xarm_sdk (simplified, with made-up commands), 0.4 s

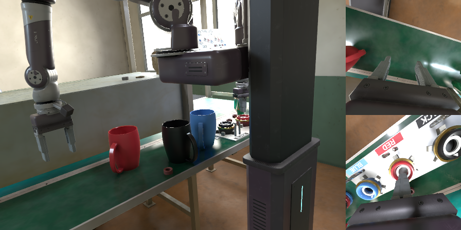R 316 -483 848, 0 1 -100, 34 94 1, 0. L 288 474 940, 0 0 -100, -9 100 0, 66. Base. Camera -455 627 1197, 76 -60 -25, -64 -76 -9
right.set_servo_cartesian([316.5, -483.1, 847.9, 179.6, -0.2, 160.3])
right.set_gripper_position(0)
left.set_servo_cartesian([287.8, 473.6, 939.5, -179.9, -0.3, -175.0])
left.set_gripper_position(598)
base.move(0.0, 0.0, 0.0)

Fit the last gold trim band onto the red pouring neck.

right.set_servo_cartesian([316.3, -481.9, 818.8, 179.7, -0.2, 160.4])
left.set_servo_cartesian([287.9, 473.7, 939.4, -179.8, -0.3, -175.0])
base.move(0.0, -0.2, 0.0)
